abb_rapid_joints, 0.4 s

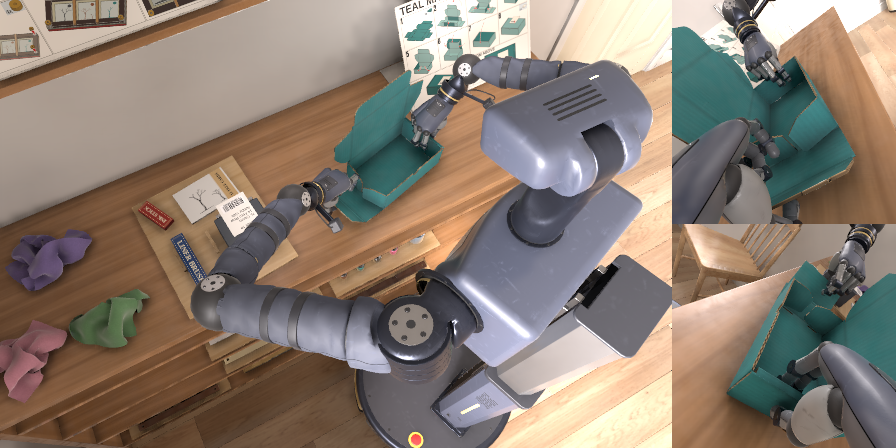R joints 24 67 -44 96 109 -60 -79, 420 -309 39, 2 8 -100, 10 99 8, 3, tips 14 37 123, 24 55 125, 5 56 124, -10 43 55, -22 42 51. L joints 75 32 -108 97 107 -22 -43, 451 -19 61, 1 -21 -98, -5 98 -21, 30, tips 16 -15 107, 16 -78 108, 6 -43 74, -10 -40 66, -22 -39 59. Torso joints 775. Base. Camera 20 421 1171, 32 -31 -90, -71 -70 -1
T_ROB_R: MoveAbsJ [23.9,67.2,-44.1,95.9,108.8,-60.3,-79.4], vmax, fine, tool0;
T_ROB_R: g_MoveTo 3.4;
T_ROB_R: Set_thumb [14.3,36.8,122.6];
T_ROB_R: Set_index [23.5,54.6,124.5];
T_ROB_R: Set_middle [4.9,56.0,124.0];
T_ROB_R: Set_ring [-10.4,43.0,55.2];
T_ROB_R: Set_little [-22.1,41.8,51.4];
T_ROB_L: MoveAbsJ [75.4,32.1,-107.9,97.4,107.0,-22.3,-42.6], vmax, fine, tool0;
T_ROB_L: g_MoveTo 30.3;
T_ROB_L: Set_thumb [16.3,-15.4,107.0];
T_ROB_L: Set_index [15.8,-78.2,107.8];
T_ROB_L: Set_middle [6.2,-43.2,73.9];
T_ROB_L: Set_ring [-9.6,-40.1,65.7];
T_ROB_L: Set_little [-21.5,-39.4,59.1];
Set_torso [774.9];
Set_base [0.0,0.0,0.0];

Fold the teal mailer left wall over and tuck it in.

T_ROB_R: MoveAbsJ [24.0,66.0,-44.8,94.4,108.4,-60.6,-80.0], vmax, fine, tool0;
T_ROB_R: g_MoveTo 0.0;
T_ROB_R: Set_thumb [18.8,61.5,112.4];
T_ROB_R: Set_index [20.3,41.6,119.4];
T_ROB_R: Set_middle [4.9,44.5,118.2];
T_ROB_R: Set_ring [-10.6,42.5,56.2];
T_ROB_R: Set_little [-21.5,41.7,51.3];
T_ROB_L: MoveAbsJ [80.5,28.4,-109.6,98.6,104.8,-21.7,-34.2], vmax, fine, tool0;
T_ROB_L: g_MoveTo 30.4;
T_ROB_L: Set_thumb [15.2,-15.3,106.5];
T_ROB_L: Set_index [15.5,-78.3,107.8];
T_ROB_L: Set_middle [6.2,-43.7,73.2];
T_ROB_L: Set_ring [-9.7,-40.1,65.3];
T_ROB_L: Set_little [-21.3,-39.3,58.5];
